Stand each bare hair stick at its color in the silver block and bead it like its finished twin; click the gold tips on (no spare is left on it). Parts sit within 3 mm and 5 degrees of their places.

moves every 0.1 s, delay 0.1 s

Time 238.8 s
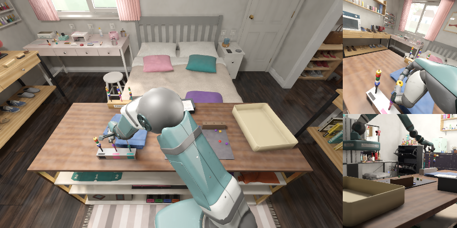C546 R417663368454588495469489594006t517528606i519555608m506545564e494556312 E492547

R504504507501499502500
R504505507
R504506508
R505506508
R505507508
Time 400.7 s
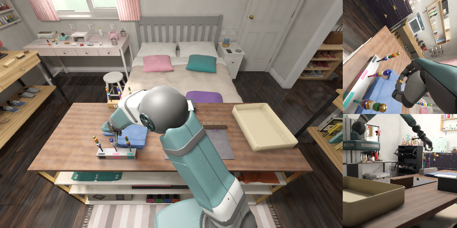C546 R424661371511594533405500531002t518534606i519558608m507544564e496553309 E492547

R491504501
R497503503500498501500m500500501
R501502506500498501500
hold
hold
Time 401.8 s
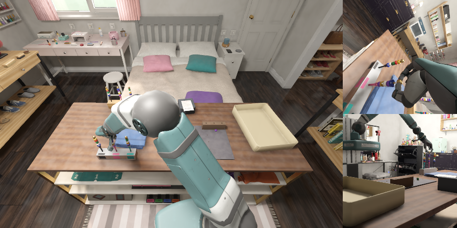C546 R419664368509594533404500527002t518534606i519558608m507544565e492556309 E492547

hold
hold
R505504509
R505505509
R505505508
R506505508
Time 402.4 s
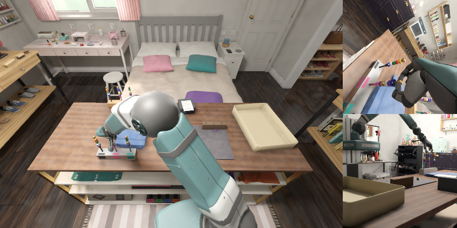C546 R419666368509594533404500527002t518534606i519558608m507544565e491557310 E492547

hold
R505502509
hold
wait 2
R505502508
R505503508
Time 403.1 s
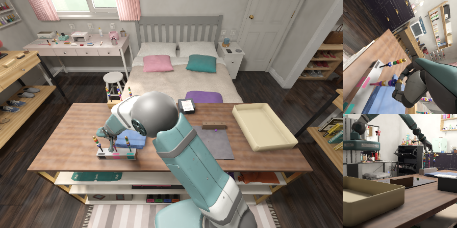C546 R419666368509594533404500527002t518534606i519558608m507544565e491557310 E492547

hold
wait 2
Rt500501500i500498500
Rt500501500i500499500
Rt500498500i500502500
Rt500495501i500504499
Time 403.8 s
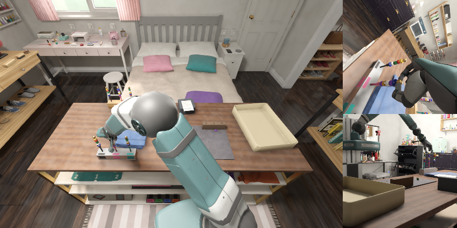C546 R419667368509594533404500527003t518534606i519558608m507544565e491557310 E492547

Rt500494500i500507499m500500502
Ri499506500m500499505
Rt500499499i499503500m500500506
Rt500501500m500500506
Rm500500504
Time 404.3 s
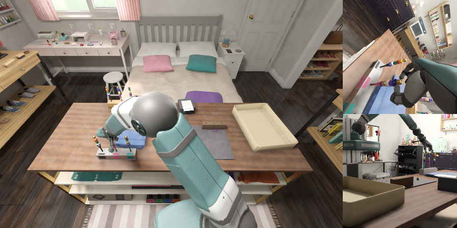C546 R419667368509594533404500527012t518528606i518565608m507544570e491557310 E492547

hold
hold
R505492509t499495500i499505500m500500501
R505482509
R506479508
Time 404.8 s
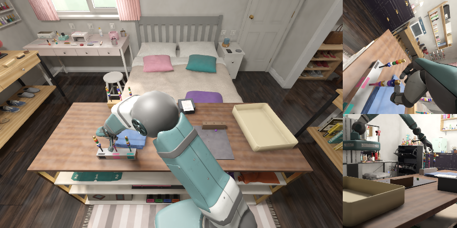C546 R419663368509594533404500527015t517526606i517569608m507544574e492555309 E492547

R506482508
R505490509
hold
hold
hold
Rt504501501i500503502m500500501
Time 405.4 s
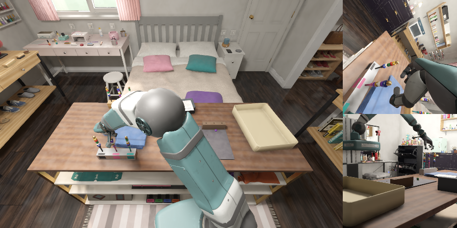C546 R419657368509594533404500527018t517524606i517570608m507544574e494553307 E492547

Rt526515503i499520508m499499515
Rt544534496i501542508m497529545
Rt546552482i504559495m497581545
Rt525560469i508548486m499603516
Rt496553468i508528485m501581488
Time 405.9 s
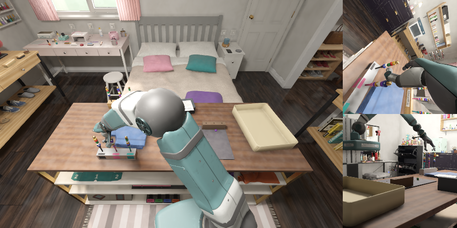C546 R419657368509594533404500527034t570571595i520628610m503611626e494553307 E492547

Rt488532480i507510492m501537481
Rt489514491i504506494m500512490
Rt494505497i502505496m500507493
Rt500498503
Rt501498502
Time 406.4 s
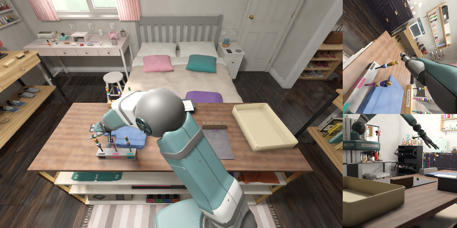C546 R419657368509594533404500527029t557603574i527642598m504652603e494553307 E492547

Rt501499500
Rt502500497
Rt502500497
hold
Rt501499499
